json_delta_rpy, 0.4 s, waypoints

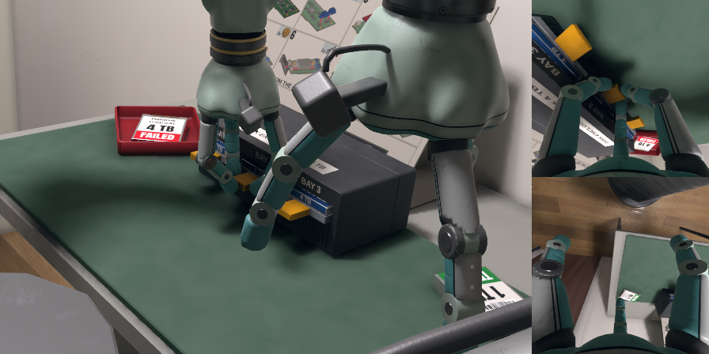R 381 40 216, 0 0 -100, 0 100 0, 142, tips 0 -82 147, 71 41 147, -71 41 147. L 417 456 63, 8 3 -100, -92 -37 -9, 22, tips 0 10 145, 21 -11 146, -21 -11 146. Camera 168 -309 448, 31 85 -43, 95 -31 9

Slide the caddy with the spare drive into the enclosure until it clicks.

{"right": {"position": {"x": -0.1, "y": 0.1, "z": -0.1}}, "left": {"position": {"x": -7.9, "y": -2.7, "z": 5.5}, "grip": 0.48, "thumb": {"thumb_x": 0.0, "thumb_y": 28.6, "thumb_z": 1.0}, "index": {"index_x": 21.3, "index_y": -13.5, "index_z": -0.2}, "middle": {"middle_x": -21.4, "middle_y": -13.7, "middle_z": 0.3}}}
